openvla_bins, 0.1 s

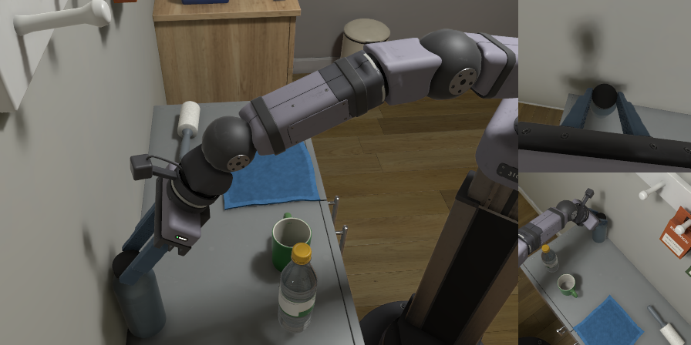R -199 139 743, -59 64 49, -13 -68 72, 48. Camera 801, 0 -72 -69

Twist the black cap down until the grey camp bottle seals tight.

129 128 128 128 134 137 68
